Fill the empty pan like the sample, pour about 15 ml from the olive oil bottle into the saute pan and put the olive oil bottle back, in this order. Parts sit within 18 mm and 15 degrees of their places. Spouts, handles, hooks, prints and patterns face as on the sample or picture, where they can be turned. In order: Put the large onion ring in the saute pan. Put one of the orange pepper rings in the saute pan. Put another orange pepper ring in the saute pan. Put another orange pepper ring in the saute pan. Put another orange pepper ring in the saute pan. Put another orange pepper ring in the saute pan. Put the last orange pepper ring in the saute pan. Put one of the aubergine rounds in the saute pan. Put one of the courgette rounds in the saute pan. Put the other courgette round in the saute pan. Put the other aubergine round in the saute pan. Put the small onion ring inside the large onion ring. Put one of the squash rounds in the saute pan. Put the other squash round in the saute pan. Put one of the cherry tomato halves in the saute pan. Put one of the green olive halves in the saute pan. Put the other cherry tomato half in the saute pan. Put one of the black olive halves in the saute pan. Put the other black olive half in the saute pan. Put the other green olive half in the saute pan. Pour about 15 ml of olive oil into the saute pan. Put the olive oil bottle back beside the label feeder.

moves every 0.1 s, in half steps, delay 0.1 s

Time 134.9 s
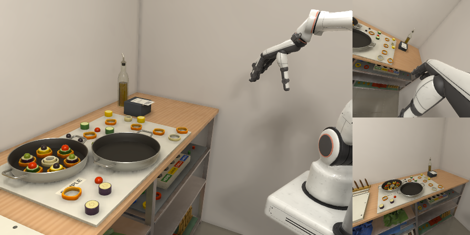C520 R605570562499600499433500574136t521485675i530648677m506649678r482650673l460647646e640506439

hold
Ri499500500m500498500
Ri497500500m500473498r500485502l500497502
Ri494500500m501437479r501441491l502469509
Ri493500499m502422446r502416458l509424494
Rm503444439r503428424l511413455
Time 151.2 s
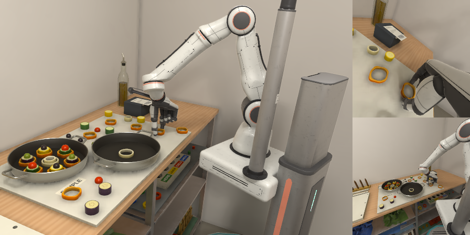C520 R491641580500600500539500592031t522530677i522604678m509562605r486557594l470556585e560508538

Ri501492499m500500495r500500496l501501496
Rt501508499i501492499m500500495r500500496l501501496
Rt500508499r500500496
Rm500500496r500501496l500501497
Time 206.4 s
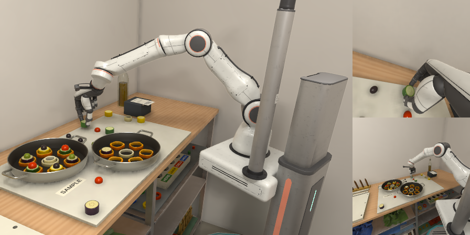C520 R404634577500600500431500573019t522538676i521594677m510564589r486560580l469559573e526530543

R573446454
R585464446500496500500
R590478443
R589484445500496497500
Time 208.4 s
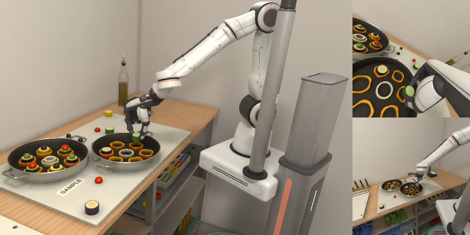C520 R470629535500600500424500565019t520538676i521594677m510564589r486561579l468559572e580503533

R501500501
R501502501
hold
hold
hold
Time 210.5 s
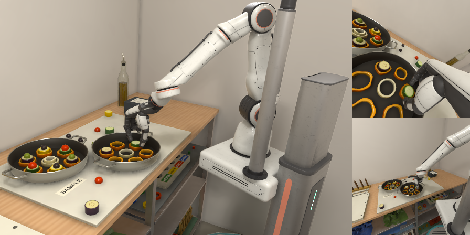C520 R469637535500600500424500565027t521533677i521600678m510563594r486559583l469558575e574504532

R501488501m500500503r500500506
R499468504m500500503r500500505l500500504
R482452521m500500503r500500503
R456448547r500499504l501500502
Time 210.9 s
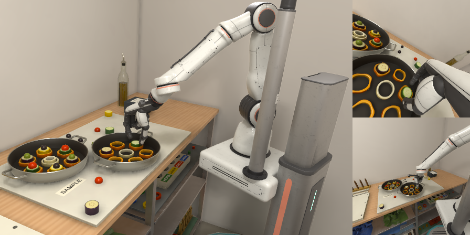C520 R468632536500600500424500565028t521532677i521601678m509562600r486558590l469556582e577504532

R437456567m500500503r500499502l501500502
R428474575m500500503r500499502l501500502
R423486581m500500503
R423496581
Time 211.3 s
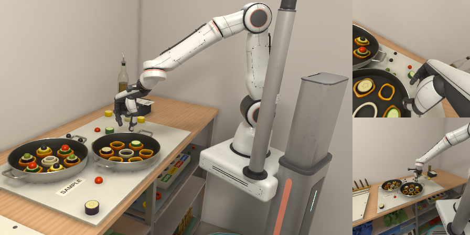C520 R454625550501600499424501565028t521532677i521602678m509562604r486557593l470556584e572505534

R424506582
R428520578
R442530561
R468534535
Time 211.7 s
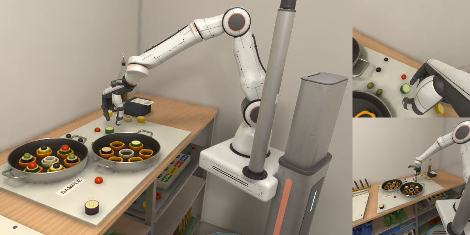C520 R437627566501600499424502565028t521532677i521602678m509562605r486557594l470556584e556510538

R489528514
R500512503
hold
hold
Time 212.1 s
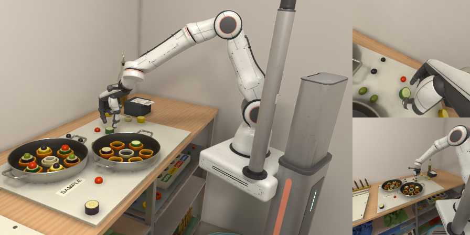C520 R434632570500600500424501565028t521532677i521602678m509562605r486557594l470556584e550513540

hold
hold
hold
R501496499
hold
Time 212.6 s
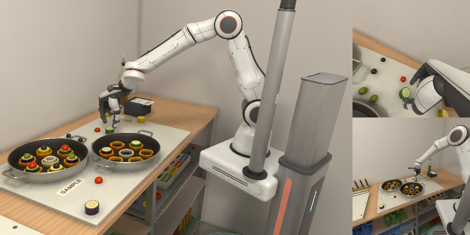C520 R434632569500600500424500565028t521532677i521602678m509562605r486557594l470556584e550512540

hold
hold
R504514499
R504528499
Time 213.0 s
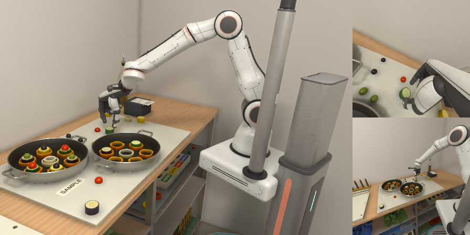C520 R434632569500600500424500565028t521532677i521602678m509562605r486557594l470556584e550512540

R504530499
R503520500t500503500i500498500
R503510500t500508500i500492500
R503504500t500502500i500496500
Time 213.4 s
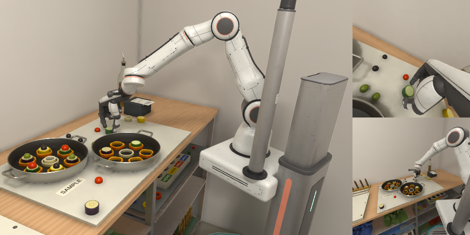C520 R434638569500600500424500565026t521533677i521601678m509562605r486557594l470556584e547514540

R503500500t501504499i501496499m500500499r500500499l500500499
Rt501507498i501493498m500500496r500500496l500500496
Rt501510498i501491498m500500495l501501496
Rm500500495r500500496l501501496
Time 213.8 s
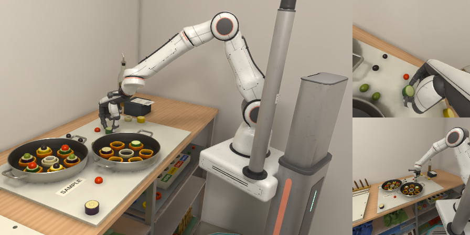C520 R434639569500600500424500565019t522538676i522596677m509562602r486557591l469556582e547514540

R503498500m500500495r500500496l501501496
Rm500500496r500500496
Rm500500496r500501496l500501497
Rm500500496r500501496l500501497
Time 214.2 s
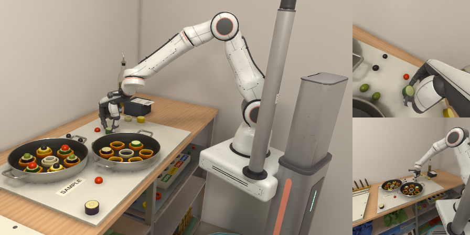C520 R434639569500600500424500565018t522539676i522595677m509562596r486557586l470557577e547514540

R503494500
R503476497m500500496r499501496l500501497
R506456489
R513438462m500501497r499501497l500501498
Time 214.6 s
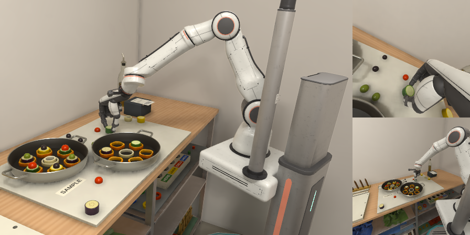C520 R434636569500600500424500565018t522539676i522595677m509562592r486558582l469558574e548514540

R521434433m500502498r500502498
R529446411
R532462399
R531478392t500508499i501492499r499502499
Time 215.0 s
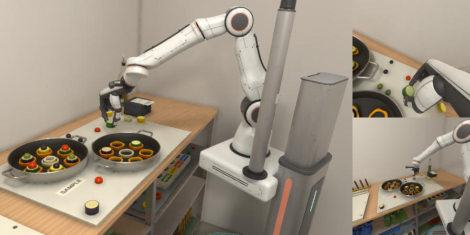C520 R439624553499600500424499565019t522539676i522595677m509564589r486560580l469559572e557509535

R531486390
R534494392
R534498392
R532504391
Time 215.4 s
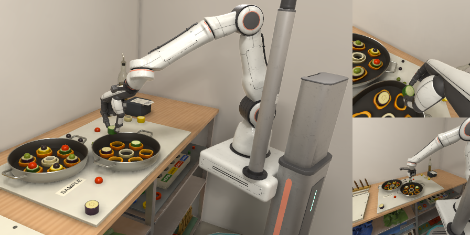C520 R446621530499600501424499565019t521539676i522595678m509564589r485561579l469559572e563507530

R531508392t500509498i501491498
R532516394
R529524402
R521532431
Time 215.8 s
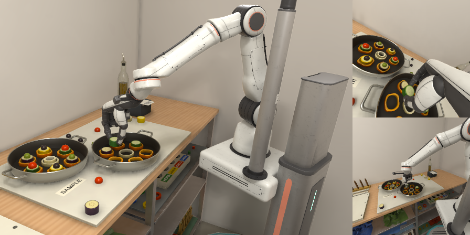C520 R452623507499600501424499565019t521539676i521595678m509564589r485561579l469559572e564507524

R511530466
R504520487
R503506497
hold
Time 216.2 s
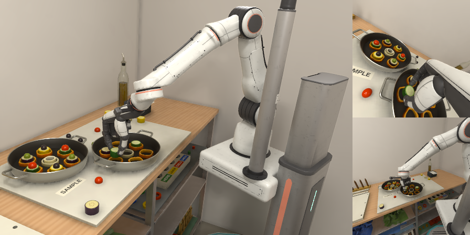C520 R454629499500600501424499565019t521539676i521595678m509564589r485561579l469559572e561509520

hold
hold
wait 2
R500500503
hold
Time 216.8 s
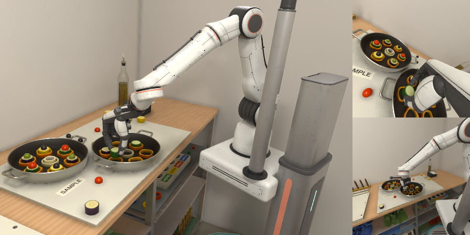C520 R454629499500600500424500565019t521539676i521595678m509564589r485561579l469559572e561509520

R501498501
hold
hold
R501512501
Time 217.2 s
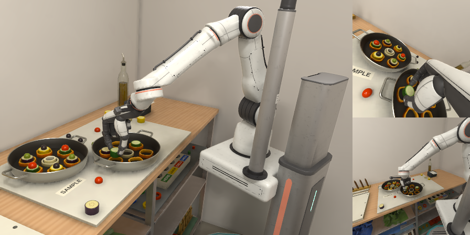C520 R454629500500600500424500565019t521539676i521595678m509564589r485561579l469559572e561509520

R501524501
R501526501
R501520501
R501516501
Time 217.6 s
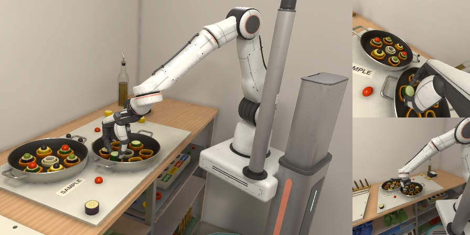C520 R454634500500600500424500565019t521539676i521595678m509564589r485561579l469559572e559510519

R501512501t500507499i501493499
R500508500t500502500i500498500
R503504500t500499500i500501500
R503500500t500499500i500501500
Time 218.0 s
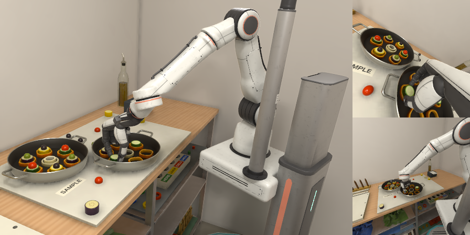C520 R454636500500600500424500565020t521539677i521596678m509564589r485561579l469559572e557510519

Rt500498500i500502500
Rt500498500i500502500
Rt500496500i500504500
Rt500496500i500503500m500499504r500499502l500499502
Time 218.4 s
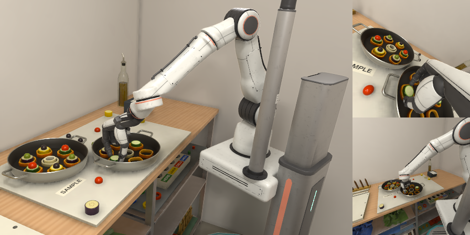C520 R454636499500600500424500565023t521536677i521598678m509564589r485561579l469559572e557510519

Rm500498509r501495505l501496504
R501496501t501498500m500497511r500497508l501497507
R501480499m500499510r500499505l501499504
R500462489m500500503r500500504l501500503
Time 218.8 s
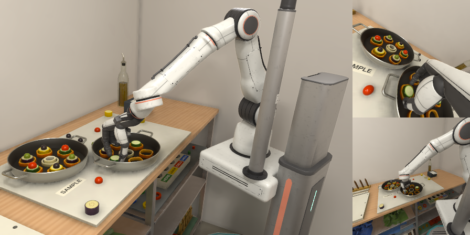C520 R454636500500600500424500565027t521533677i521601678m509561599r486557586l469556578e557510519

R498450456m499500503r500500503l501500502
R498452425m499500503l501500502
R497466407r500500503l500500502
R494480398m500501502r500500503l500500502
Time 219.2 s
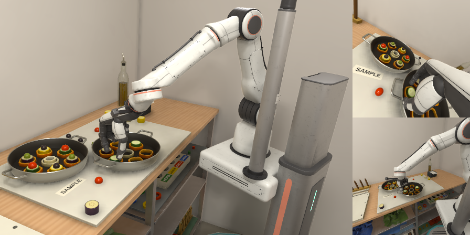C520 R454626488500600500424499565027t521532677i521601678m509561604r486557589l470556581e560510517

R494488395499500499500r500500503l500500503
R495492400m500501501r500500503
R495496397l501500502
R495500400
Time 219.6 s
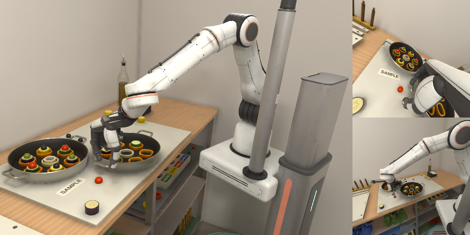C520 R452624465500600501425500566028t522532677i521601678m509561605r486557593l469556584e554515507

R494504398
R494508398
R495516402
R495524411
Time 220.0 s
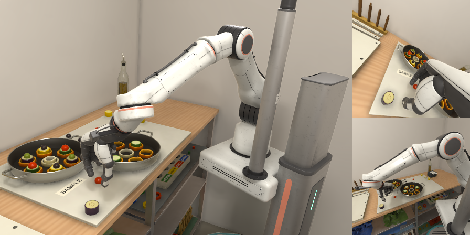C520 R451625442500600501425500566028t522532677i521601678m509562605r486557594l470556584e549524495

R496530442
R497530472
R500518492
hold
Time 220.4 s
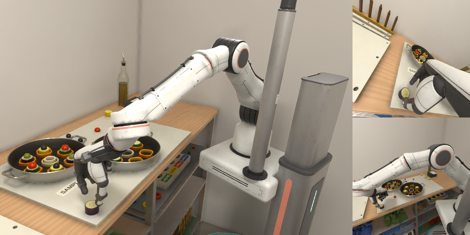C520 R450632431500600501424500566028t522532677i521601678m509562605r486557594l470556584e544533485

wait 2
R500498503
hold
R500498503
R499498504
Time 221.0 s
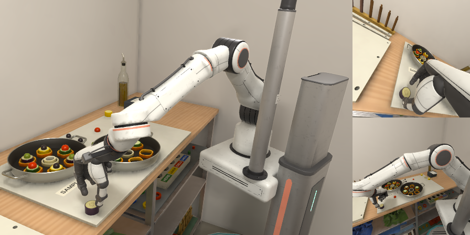C520 R450632431500600500424500565028t522532677i521601678m509562605r486557594l470556584e545533485

hold
hold
hold
R503512500
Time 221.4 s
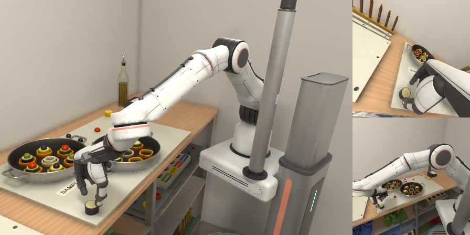C520 R450632431500600500424500565028t522532677i521601678m509562605r486557594l470556584e544533485

R503528500
R503530500
R501520501t500503500i500497500
R501510501t500509500i500491500
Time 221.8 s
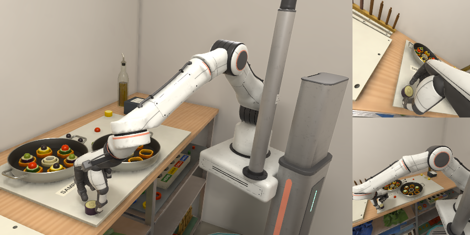C520 R450637430500600500424500565028t522532677i521601678m509562605r486557594l470556584e544534484

R501506501t500502500i500498500
Rt500506499i500494499m500500498r500500498l500500499
Rt500502499m500500501r500499500l501500500
Rt500506499i500492499m500500498r500500498l500500499
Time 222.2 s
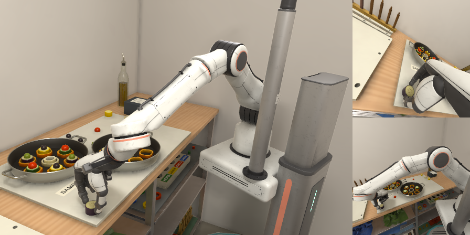C520 R450638430500600500424500565020t522537677i522596678m509562604r486557593l470556584e543535484

Rt500509498i501490498m500500495r500500496l501501496
Rt500510498i501490498m500500495
Rt501510498i501490498m500500495r500500496l501501496
Rm500500496r500500496l501501497
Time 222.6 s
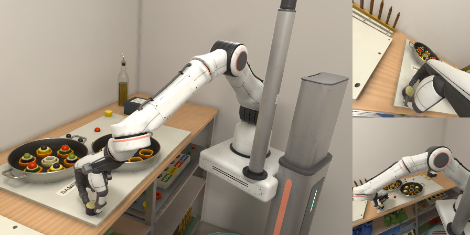C520 R450638430500600500424500565018t521538676i522594678m509562600r486557589l470557580e543535484

Rt501510498m500500496r500501496l501501497
R501496504m500500496r500501496l500501497
R503478506499502501500m500500496r500501496l500501497
R504456513499506501500m500500496r499501496l500501497
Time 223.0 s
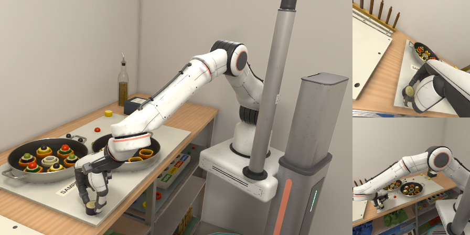C520 R450638431500600500424500565018t521538676i522594678m509562595r486558585l470558577e543535484

R513438538500510500500m500501496l500501497
R524436566501514499500m500501497r499501497
R531446588500516500500
R534464599500516500500m500501499r500502499l500500499
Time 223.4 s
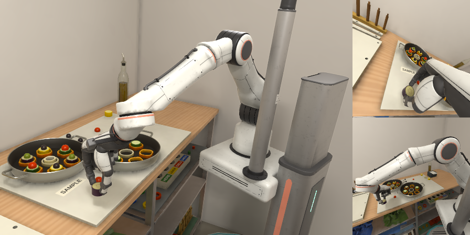C520 R454625440499600500430500572019t521538676i521594678m509563590r486559581l469559573e547527490

R536480603501516499500
R537486605501516499500
R539492606503516497500r500502499
R539496606503516497500
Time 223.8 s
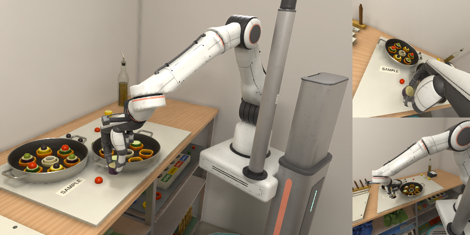C520 R461621462499600499439500579019t521538676i521594678m509564589r486560580l469559572e556516503

R537500607501518499500
R537500605501516499500
R540500607503516497500
R539500606504518499500
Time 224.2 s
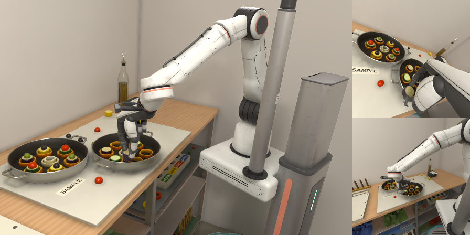C520 R469621485499600499449501586019t521538676i521594678m509564589r486562579l469559572e563509514

R539504606503518500500
R537508605501516499500
R537516605501516499500
R534524593503516500500
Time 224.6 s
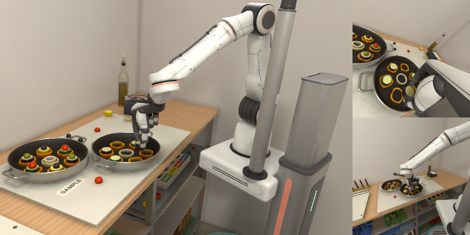C520 R477622508500600499460501591019t521538676i521594678m509564589r486562579l469559572e572505524

R524530564503512500500
R513530535503508500500
R506520514
hold
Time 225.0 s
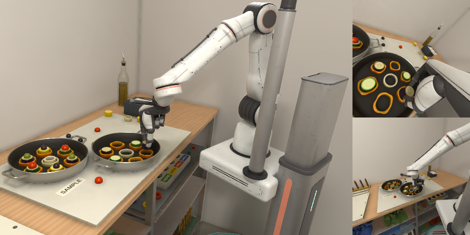C520 R481629520499600499467501594019t521538676i521594678m509564589r486562579l469559572e575504527

R503498503
R503498503501500499500
hold
hold
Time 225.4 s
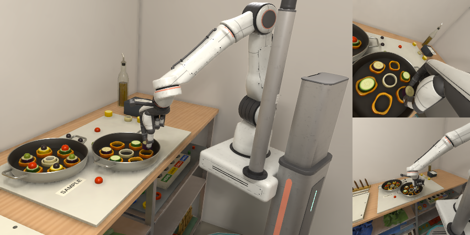C520 R482629520500600500467500594019t521538676i521594678m509564589r486562579l469559572e574505527

hold
hold
hold
R501500499
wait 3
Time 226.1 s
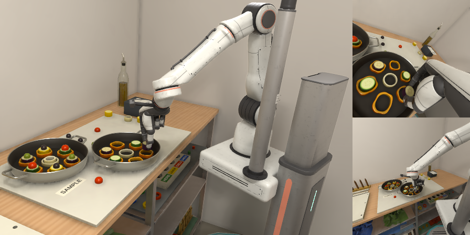C520 R482629520500600500467500594019t521538676i521594678m509564589r486562579l469559572e573505527

R500510503
R499522504
R499524504
R501520501
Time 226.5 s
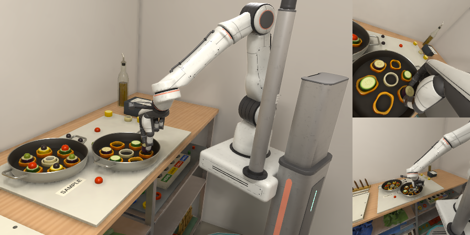C520 R481632520500600500467500594019t521538676i521594678m509564589r486562579l469559572e572505526

R501516501
R501512501t501507498i501493498
R501508501t500502500i500498500
R501504501t500499500i500501500
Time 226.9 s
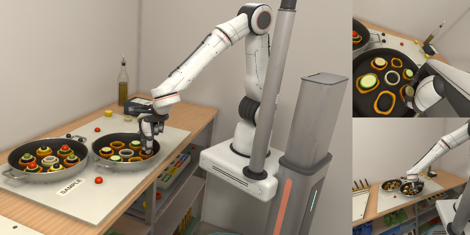C520 R481636520500600500467500594019t521538676i521594678m509564589r486562579l469559572e569506525

R501502501t500499500i500501500
Rt500498500i500502500
Rt500498500i500502500
Rt500495500i500505500m500499502r500499502l500499502
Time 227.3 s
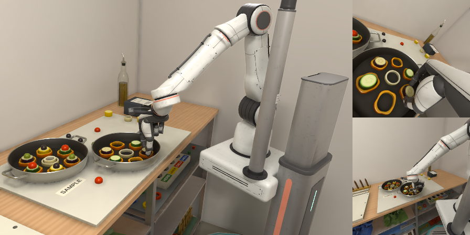C520 R481636520500600500467500594023t521536677i521596678m509564589r486562579l469559572e569506525

Rt500496500m500499508r500500505
Rm500499508r500499506l501497507
R501496501m500500509r500495507l501499505
R500478506m500500503r500497508l502497505
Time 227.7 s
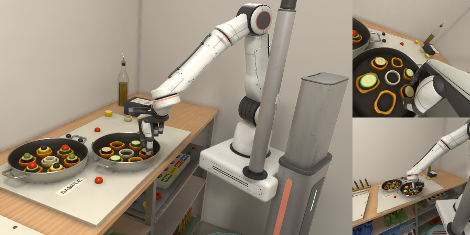C520 R481636520500600500467500594028t521532676i521601678m509562597r486560585l469557577e569506525

R497460517500502500500m500500503l501499506
R486452548m500500503r500501504
R476456581500504500500r500500503l500500503
R468466601m499500503l500500502
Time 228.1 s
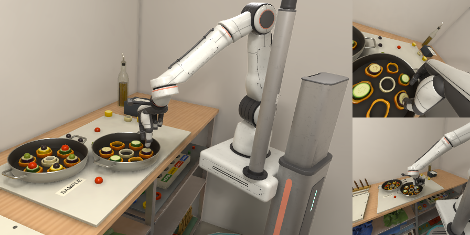C520 R479628527500600500468500595029t521532677i521601678m509562601r486558592l470555583e573505527

R466480605500504500500m499500503
R465488606501504501500
R466492605m500500502
R466496608503504503500
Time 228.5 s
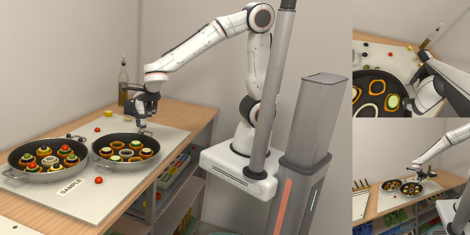C520 R471624549501600499470501595029t521532677i521602678m509562604r486557594l469555585e573505532

R468498606
R466498608504504501500
R466500605504504501500
R466500608504504501500
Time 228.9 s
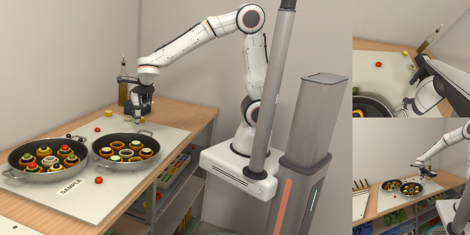C520 R463624572501600499472501596029t521532677i521602678m509562605r486557594l469555585e567506535

R466500608503504503500
R466504605503504503500
R466508605501504501500
R468518603
